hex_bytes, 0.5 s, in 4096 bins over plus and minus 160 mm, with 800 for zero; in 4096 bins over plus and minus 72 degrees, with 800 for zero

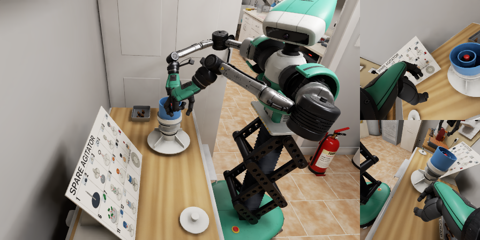R 32 613 1119, 21 98 -2, -9 -1 -100, 8, tips 15 30 124, 15 63 125, 6 43 74, -10 40 66, -22 39 60. L 28 463 743, 0 100 0, 100 0 8, 46, tips 15 -16 124, 24 -77 125, 6 -77 125, -10 -40 66, -21 -39 60. Base. Camera 751, 3 56 83, 100 -6 0

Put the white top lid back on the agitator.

800800800800800800E9E8008008008008008008008008008008008008008008003258C6B5080080080084A7FB7ED8008007EF8008007EF80C80180280D800800800800800800
